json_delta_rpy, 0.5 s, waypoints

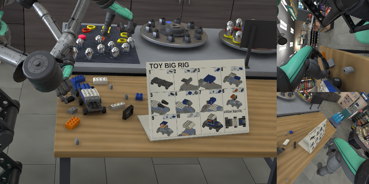R 500 -130 417, 0 0 -100, 96 29 0, 36, tips 15 12 112, 15 82 114, 6 43 74, -10 40 66, -21 39 59. L 339 97 51, 44 -46 -77, 61 78 -11, 27, tips 14 -17 124, 15 -74 125, 6 -44 63, -10 -41 57, -21 -41 51. Base. Camera 344 -1588 969, 14 88 -46, 99 -12 8

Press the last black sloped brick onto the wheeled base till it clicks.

{"right": {"position": {"x": 0.4, "y": -0.2, "z": -0.2}, "thumb": {"thumb_x": -0.1, "thumb_y": -0.1, "thumb_z": 0.0}, "index": {"index_x": 0.0, "index_y": 0.6, "index_z": -0.3}, "middle": {"middle_x": 0.0, "middle_y": 0.0, "middle_z": 0.1}, "ring": {"ring_x": -0.1, "ring_y": 0.5, "ring_z": -0.2}, "little": {"little_x": 0.4, "little_y": -0.4, "little_z": -0.5}}, "left": {"position": {"x": 11.6, "y": -33.9, "z": 25.8}, "rotation": {"roll": -0.3, "pitch": 20.0, "yaw": 6.8}, "grip": 0.12, "thumb": {"thumb_x": 2.0, "thumb_y": -20.8, "thumb_z": -4.0}, "index": {"index_x": 2.3, "index_y": 19.7, "index_z": -4.8}, "middle": {"middle_x": 0.0, "middle_y": -0.2, "middle_z": -0.4}, "ring": {"ring_x": 0.0, "ring_y": -2.0, "ring_z": -1.0}, "little": {"little_x": 0.3, "little_y": -0.2, "little_z": -0.2}}, "base": {"forward": 0.1, "left": 0.1, "turn_left": 0.0}}
